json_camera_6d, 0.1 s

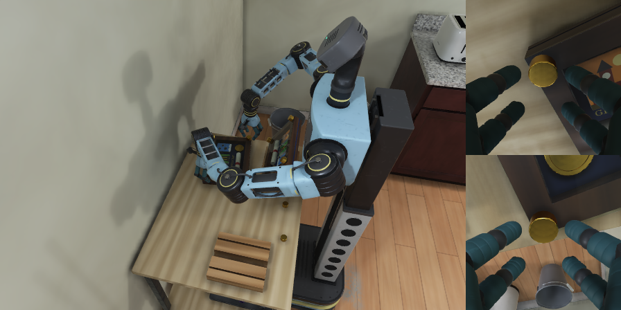R 87 -104 1502, 4 65 76, -88 -33 33, 35, tips 18 -26 131, 19 26 131, -19 25 131, -19 -25 131. L -107 86 1328, 6 70 71, 54 -62 57, 36, tips 19 26 131, 19 -26 131, -19 -25 131, -19 25 131. Base. Camera 1089, -2 -68 -73
{"right": {"position": [0.087, -0.104, 1.502], "rotation": [-0.464, 0.684, -0.563, -0.885, -0.326, 0.334], "gripper": 0.035, "thumb": [0.018, -0.026, 0.131], "index": [0.019, 0.026, 0.131], "middle": [-0.019, 0.025, 0.131], "ring": [-0.019, -0.025, 0.131]}, "left": {"position": [-0.107, 0.086, 1.328], "rotation": [-0.839, -0.348, 0.419, 0.541, -0.622, 0.566], "gripper": 0.036, "thumb": [0.019, 0.026, 0.131], "index": [0.019, -0.026, 0.131], "middle": [-0.019, -0.025, 0.131], "ring": [-0.019, 0.025, 0.131]}, "base": [0.000, 0.000, 0.000]}

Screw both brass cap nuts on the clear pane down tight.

{"right": {"position": [0.075, -0.105, 1.503], "rotation": [0.229, 0.739, -0.634, -0.973, 0.177, -0.146], "gripper": 0.036, "thumb": [0.018, -0.026, 0.131], "index": [0.019, 0.026, 0.131], "middle": [-0.019, 0.025, 0.130], "ring": [-0.019, -0.026, 0.131]}, "left": {"position": [-0.105, 0.077, 1.337], "rotation": [-0.986, 0.160, -0.052, -0.152, -0.719, 0.678], "gripper": 0.036, "thumb": [0.019, 0.026, 0.131], "index": [0.019, -0.027, 0.131], "middle": [-0.019, -0.026, 0.131], "ring": [-0.019, 0.025, 0.131]}, "base": [0.000, 0.000, 0.000]}
